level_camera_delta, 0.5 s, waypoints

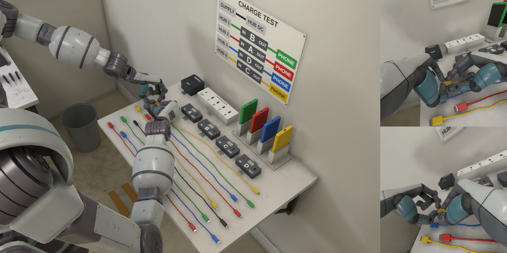R -138 1050 1113, -48 48 73, 84 1 55, 0, tips 25 43 153, 24 73 155, 9 54 83. L -152 1053 1140, 21 94 -27, -79 0 -61, 1, tips 24 -42 134, 28 -72 137, 9 -56 79. Base. Camera 1882, 0 73 69, 100 0 0

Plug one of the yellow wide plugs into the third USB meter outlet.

R499499500500500500499t505517495i503481493m500500500 L501500500500500500503t500501500i500498500m500500500 B500500500
